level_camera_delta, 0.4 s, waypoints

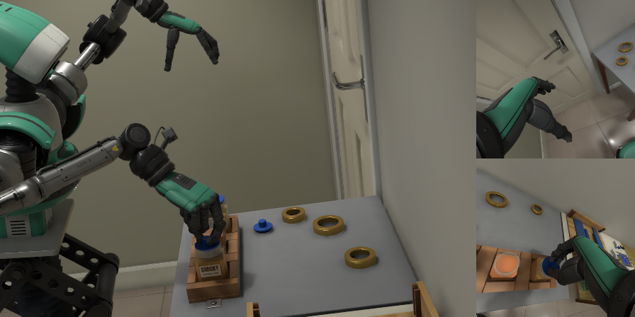R -148 606 1209, 2 100 1, 92 -1 -40, 8, tips 15 35 124, 24 58 125, 7 59 125, -10 43 56, -22 42 51. L -174 402 1749, 0 100 0, -100 0 -8, 96, tips 15 12 123, 21 -106 124, 4 -106 125, -13 -107 122, -28 -104 102. Base. Camera 1623, -5 36 93, 99 14 0

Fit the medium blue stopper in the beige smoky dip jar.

R500506499500500502492t500508498i499495498m499495499r501499500l501499501 L503501498500500500500 B500500500
